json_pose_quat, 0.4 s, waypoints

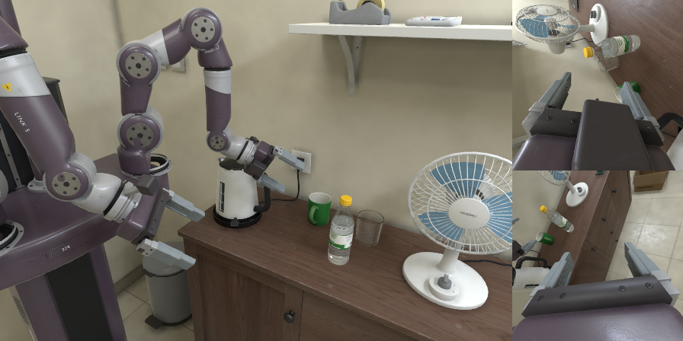R 360 25 1103, 55 53 -64, 47 -84 -29, 94. L 370 418 1062, 78 39 -49, -54 2 -84, 94. Camera 719 -331 1476, -47 77 -43, 85 52 0
{"right": {"position": [0.360, 0.025, 1.103], "rotation": [0.231, -0.890, -0.170, -0.355], "gripper": 0.094}, "left": {"position": [0.370, 0.418, 1.062], "rotation": [0.458, -0.670, 0.545, -0.207], "gripper": 0.094}}

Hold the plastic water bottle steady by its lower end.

{"right": {"position": [0.370, 0.033, 1.105], "rotation": [0.215, -0.924, -0.053, -0.312]}, "left": {"position": [0.383, 0.411, 1.022], "rotation": [0.414, -0.776, 0.373, -0.294]}}
